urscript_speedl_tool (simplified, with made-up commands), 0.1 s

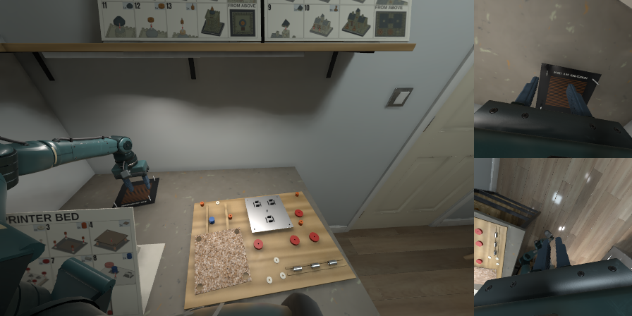R 526 310 -2, 1 100 0, 65 -1 -76, 12. L -417 494 482, 0 100 -1, -97 0 -23, 56. Base. Camera 594, 0 58 82, 100 0 0

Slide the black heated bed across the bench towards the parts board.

right: speedl(in_tool([0.000, 0.000, 0.000, 0.00, 0.00, 0.00]), a=5)
right: rq_move(228)
left: speedl(in_tool([-0.032, 0.061, 0.082, 0.00, 0.00, 0.00]), a=5)
left: rq_move(126)
set_base([0.000, 0.000, 0.00])
